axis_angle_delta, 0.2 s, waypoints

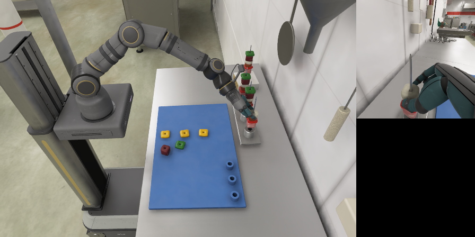R 684 -109 139, 68 0 -73, 0 -100 0, 20, tips 13 17 104, 13 62 105, 5 36 57. Base. Camera 463 -767 794, -6 70 -71, 100 1 -7

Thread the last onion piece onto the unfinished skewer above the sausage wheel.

position: 0.0 0.0 0.0; gripper: 2.3; thumb: 0.0 -0.3 0.0; index: 0.0 0.3 0.0; middle: 0.0 0.0 0.0
base: 0.0 0.0 0.0
